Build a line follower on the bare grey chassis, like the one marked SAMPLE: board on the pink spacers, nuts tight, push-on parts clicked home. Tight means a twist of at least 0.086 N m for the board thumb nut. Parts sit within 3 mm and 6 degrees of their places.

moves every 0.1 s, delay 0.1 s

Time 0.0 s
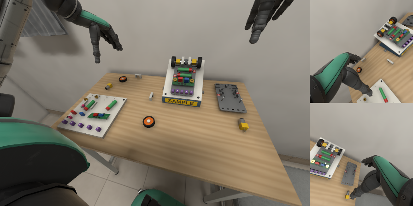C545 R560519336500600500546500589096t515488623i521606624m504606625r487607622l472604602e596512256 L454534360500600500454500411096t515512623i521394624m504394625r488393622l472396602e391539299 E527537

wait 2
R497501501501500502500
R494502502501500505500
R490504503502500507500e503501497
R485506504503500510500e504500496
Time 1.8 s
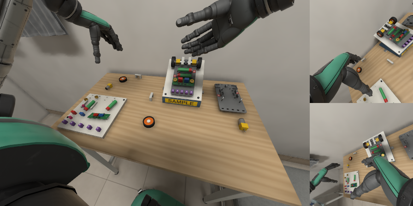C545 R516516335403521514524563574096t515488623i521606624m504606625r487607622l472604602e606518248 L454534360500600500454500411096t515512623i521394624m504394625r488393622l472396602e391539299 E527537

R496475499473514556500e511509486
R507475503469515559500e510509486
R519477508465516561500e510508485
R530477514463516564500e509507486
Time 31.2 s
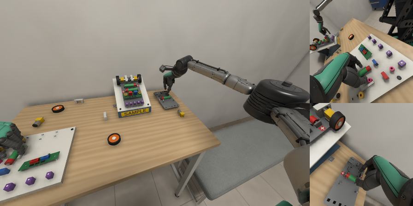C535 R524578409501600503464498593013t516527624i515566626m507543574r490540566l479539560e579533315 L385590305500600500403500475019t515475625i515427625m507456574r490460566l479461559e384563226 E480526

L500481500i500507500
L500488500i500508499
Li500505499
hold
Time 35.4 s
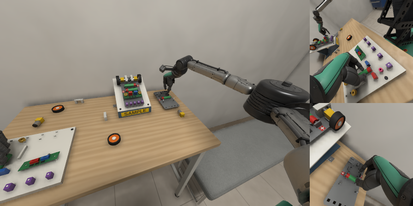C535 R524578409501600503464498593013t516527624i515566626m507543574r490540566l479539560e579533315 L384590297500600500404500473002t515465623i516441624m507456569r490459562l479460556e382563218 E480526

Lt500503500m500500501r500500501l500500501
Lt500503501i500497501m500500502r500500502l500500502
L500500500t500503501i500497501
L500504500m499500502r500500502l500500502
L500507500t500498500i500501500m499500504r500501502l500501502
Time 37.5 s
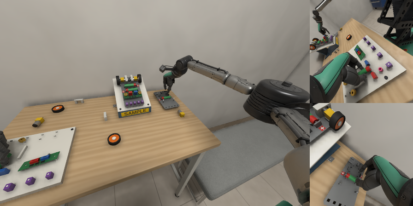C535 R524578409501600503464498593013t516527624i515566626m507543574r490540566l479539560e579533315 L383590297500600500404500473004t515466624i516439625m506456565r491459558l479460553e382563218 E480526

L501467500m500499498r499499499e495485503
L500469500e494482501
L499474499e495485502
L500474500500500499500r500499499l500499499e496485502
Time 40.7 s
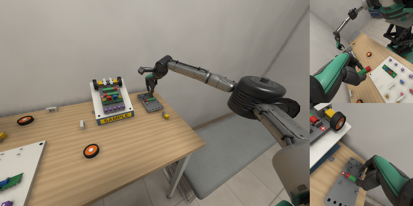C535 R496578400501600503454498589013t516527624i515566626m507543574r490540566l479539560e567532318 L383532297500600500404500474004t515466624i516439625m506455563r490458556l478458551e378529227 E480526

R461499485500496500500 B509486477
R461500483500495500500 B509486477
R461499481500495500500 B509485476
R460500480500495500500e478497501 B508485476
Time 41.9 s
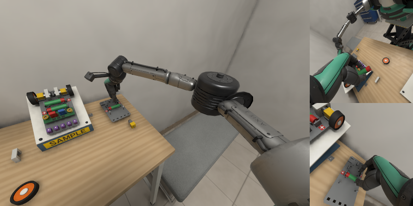C535 R448578376501600503437498578013t516527624i515566626m507543574r490540566l479539560e539531318 L384531297500600500404500474004t515466624i516439625m506455563r490458556l478458551e378529227 E480526

R471500480500496500500 B507489481
R474500481500496500500 B507489482
R477500483500497501500 B506490484
R480499485501497501500e485497496 Lt503483494i502515495r500499500 B505491486
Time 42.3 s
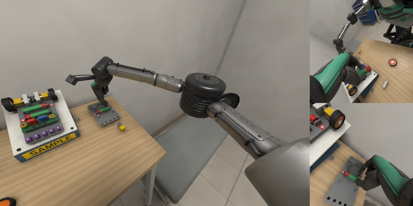C535 R437578369501600503433499575013t516527624i515566626m507543574r490540566l479539560e532532316 L384531297500600500404500473004t515466624i516439625m506455563r490458556l478458551e379529228 E480526

R482499487501498500500 B505493487
R484498487500498500500 B504494489
R487500490 B503495491
R491500493500499500500 B502495493
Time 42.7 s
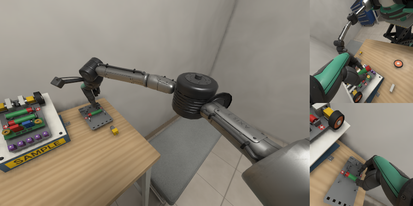C535 R429578363500600503431498572013t516527624i515566626m507543574r490540566l479539560e525531314 L384532297500600500404500474004t516466624i516439625m506455563r490457556l478458550e378529228 E480526

R494499494 B502497495
R497499496500499500500 B501498498
hold
hold
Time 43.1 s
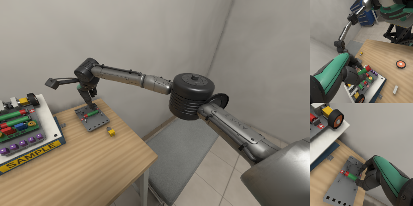C535 R426578361500600503430498571013t516527624i515566626m507543574r490540566l479539560e523532313 L384531297500600500404500474004t516466624i516439625m506455563r490457556l478458550e378529228 E480526

Lt501484494i502516494
hold
hold
R511500507500499500500 L506505507500493500500
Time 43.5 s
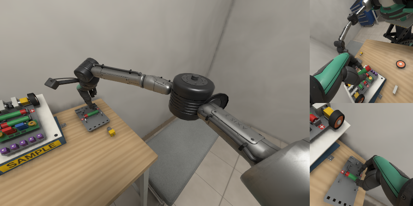C535 R426578361500600503430498571013t516527624i515566626m507543574r490540566l479539560e523532313 L384531297500600500404500473004t516466624i515439625m506455563r490457556l478458550e379529228 E480526

R523499514 L512510515500485500500
R535499521499498500500 L516514520500482500500
R541500525499497500500 L517514521500482500500
R544501528499497500500 L517515522500482500500
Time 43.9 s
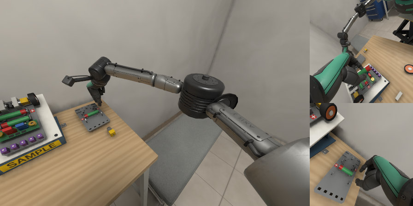C535 R437578368500600502428499569013t516527624i515566626m507543574r490540566l479539560e531532316 L388536303500600500411500455004t516466624i515439625m506455563r490457556l478458550e378531227 E480526

R543500527499497500500e532501506 L517515522500481500500
R542499526499497500500e528500505 L517515522501481500500
R541499526499497500500e525502503 L516515522501482500500
R537500523499497500500e520504502 L516515522501482500500
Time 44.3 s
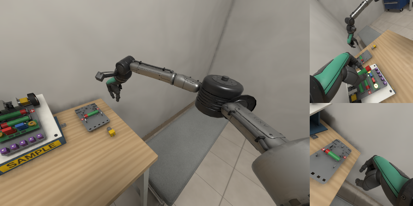C535 R455578379500600501425499566013t516527624i515566626m507543574r490540566l479539560e544534319 L395543313500600500426500433004t516466624i515439625m506455563r490457556l478458550e378533226 E480526

R529499519499498500500e515502500 L516514523501481500500
R517500510499499500500 L515514522501481500500
L513514521500482500500
L512513520500482500500t500484495
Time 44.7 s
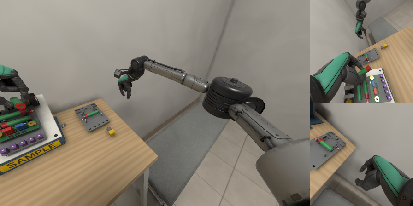C535 R465578385500600500423500564013t516527624i515566626m507543574r490540566l479539560e551535319 L401548321500600500444500417004t516466624i515439625m506455563r490457556l478458550e378535227 E480526

L512513520501482500500
L512513520501482500500
L512513520500481500500
L511512520500481501500e504498512
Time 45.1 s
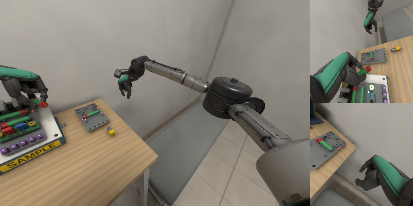C535 R465578385500600500423500564013t516527624i515566626m507543574r490540566l479539560e551535320 L407555331501600500471500404004t515466624i515439625m506455563r490457556l478458550e379536231 E480526

L510511519501482501500
L509511518501482500500
L509511518500482500500
L508511518500482500500
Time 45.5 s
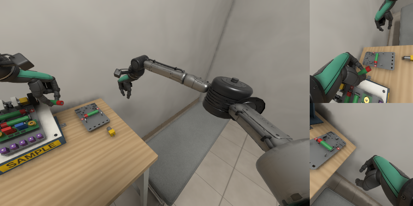C535 R465578385500600500423500564013t516527624i515566626m507543574r490540566l479539560e551535320 L411560339501600500498500400004t515466624i515439625m506455563r490457556l478458550e381536237 E480526

L507510518500481501500
L506511518500481501500
L506511519501482500500
L507512520501482500500
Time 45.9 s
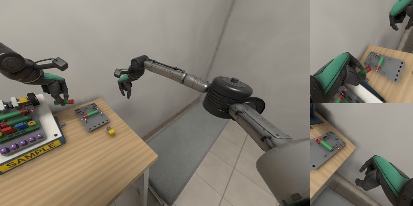C535 R465578385500600500423500564013t516527624i515566626m507543574r490540566l479539560e551535320 L413564347500600500525500403004t515466624i515439625m506455563r490457556l478458550e386536245 E480526

L507513522500482501500
L507513523500482501500
L507514522500481500500e522498526
L507515521500481500500
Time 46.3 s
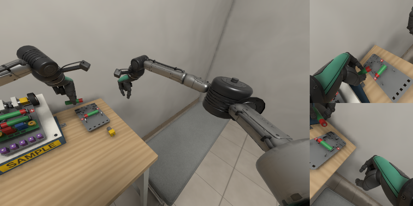C535 R465578385500600500423500564013t516527624i515566626m507543574r490540566l479539560e551535319 L416570356500600500549500413004t515466624i515439625m506455563r490457556l478458550e393537256 E480526

L506515520500482501500
L506518517500484501500
L505521514501487501500
L503525510501492500500
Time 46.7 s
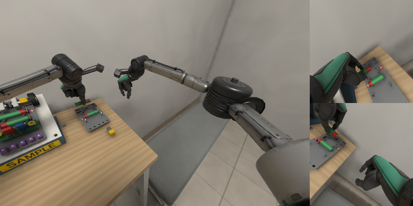C535 R465578385500600500423500564013t516527624i515566626m507543574r490540566l479539560e551535319 L419578364500600500569500428004t515466624i515439625m506455563r490457556l478458550e403538266 E480526

L501526506
L501517502500500500500
L500507500
hold
